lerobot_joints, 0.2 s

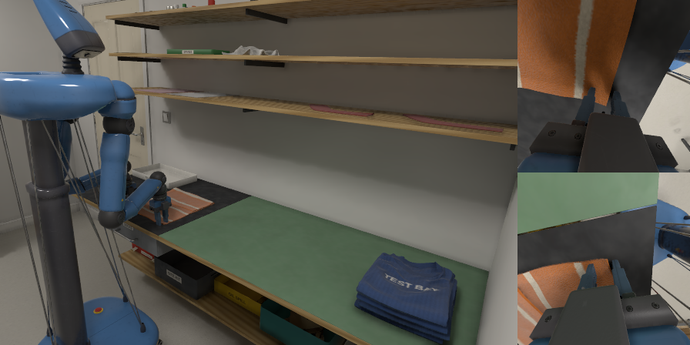R joints -19 -19 127 -1 -105 109, 309 -143 15, 5 -1 -100, -100 1 -5, 31. L joints -16 -19 127 -1 -105 -74, 313 152 15, 4 0 -100, -100 0 -4, 31. Torso joints 667. Base. Camera -628 -1416 758, 77 57 -30, 60 -80 4
{"right_j1.pos": -18.7, "right_j2.pos": -19.0, "right_j3.pos": 126.7, "right_j4.pos": -1.3, "right_j5.pos": -105.2, "right_j6.pos": 108.9, "right_grip.pos": 33, "left_j1.pos": -16.0, "left_j2.pos": -18.7, "left_j3.pos": 126.5, "left_j4.pos": -0.7, "left_j5.pos": -105.4, "left_j6.pos": -74.3, "left_grip.pos": 33, "t1.pos": 667.2, "forward.pos": 0.0, "left.pos": 0.0, "turn_left.pos": 0.0}

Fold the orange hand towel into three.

{"right_j1.pos": -18.7, "right_j2.pos": -19.0, "right_j3.pos": 126.4, "right_j4.pos": -1.3, "right_j5.pos": -104.8, "right_j6.pos": 108.9, "right_grip.pos": 28, "left_j1.pos": -15.9, "left_j2.pos": -18.6, "left_j3.pos": 126.3, "left_j4.pos": -0.7, "left_j5.pos": -105.3, "left_j6.pos": -74.5, "left_grip.pos": 30, "t1.pos": 666.7, "forward.pos": -0.2, "left.pos": 0.0, "turn_left.pos": 0.0}
